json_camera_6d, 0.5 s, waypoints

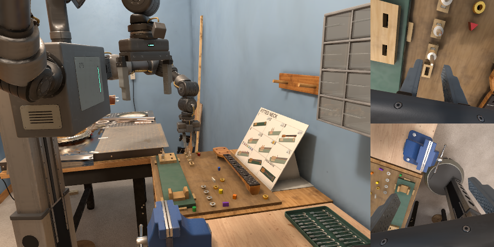R -89 -75 647, 4 97 23, -73 19 -66, 110. L 20 108 1384, 5 97 23, 98 -9 16, 32. Base. Camera 1417, -4 -97 -23
{"right": {"position": [-0.089, -0.075, 0.647], "rotation": [0.684, 0.144, -0.715, -0.729, 0.190, -0.658], "gripper": 0.110}, "left": {"position": [0.020, 0.108, 1.384], "rotation": [-0.175, -0.222, 0.959, 0.983, -0.086, 0.160], "gripper": 0.032}, "base": [0.000, 0.000, 0.000]}

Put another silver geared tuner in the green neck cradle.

{"right": {"position": [-0.089, -0.075, 0.647], "rotation": [0.684, 0.144, -0.715, -0.728, 0.190, -0.658], "gripper": 0.110}, "left": {"position": [0.023, 0.168, 1.397], "rotation": [-0.167, -0.223, 0.960, 0.985, -0.082, 0.152], "gripper": 0.032}, "base": [0.000, 0.000, 0.000]}
